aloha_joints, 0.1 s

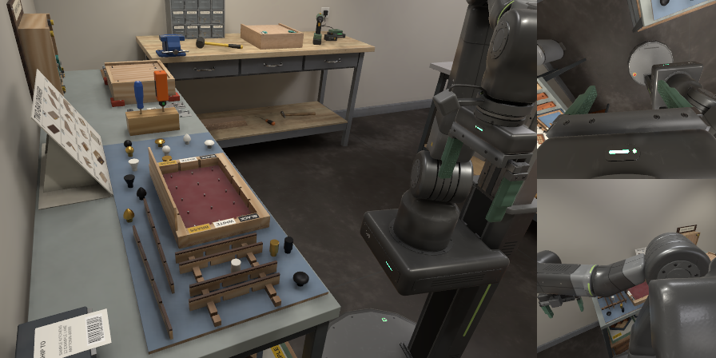R joints -68 2 89 0 89 68, 239 276 349, 0 0 -100, 0 -100 0, 110. Torso joints 476. Base. Camera 673 703 660, -21 -83 -52, -97 21 6
[-1.193, 0.030, 1.556, -0.001, 1.557, 1.193, 1.00, 0.476, 0.000, 0.000, 0.000]

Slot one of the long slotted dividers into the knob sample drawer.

[-1.192, 0.029, 1.556, 0.000, 1.557, 1.192, 1.00, 0.476, 0.015, -0.061, 0.039]
